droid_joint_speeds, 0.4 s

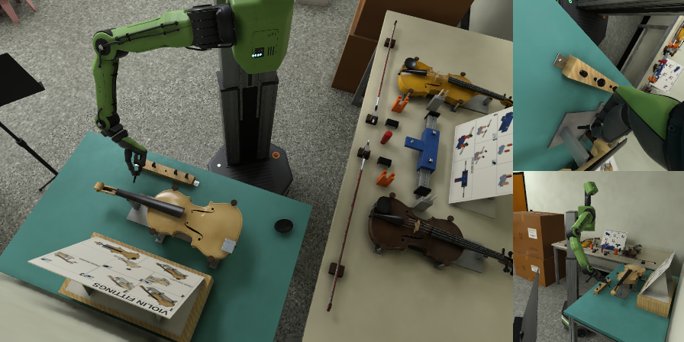R joints -55 64 73 44 -58, 239 -521 106, 90 -15 -41, -7 88 -47, 0, tips 15 38 124, 16 55 126, 6 45 63, -10 42 56. Torso joints 856. Base. Camera 907 -223 1289, -44 13 -89, 22 98 3

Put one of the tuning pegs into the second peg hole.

[0.15, -0.17, -0.25, 0.10, -0.79, 1.00, 0.000, 0.000, 0.000, 0.000, 0.000, 0.000, 0.000, 0.000, 0.000, 0.000, 0.000, 0.000, 0.000, 0.000, 0.000, 0.000]
